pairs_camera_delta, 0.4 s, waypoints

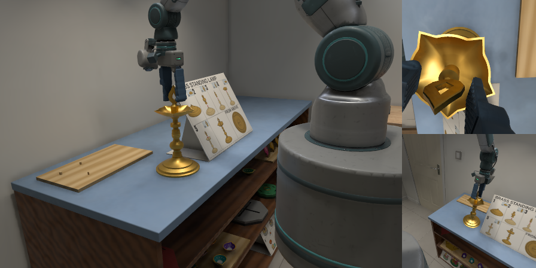R -105 -120 1047, 2 96 29, -67 -20 72, 54. Base. Camera 439, -3 -95 -30

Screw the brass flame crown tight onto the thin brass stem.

position x=-8 y=+8 z=-23 rotation rx=-1.6 ry=-53.3 rz=-16.6 | base forward=+0 left=+0 turn_left=+0.0
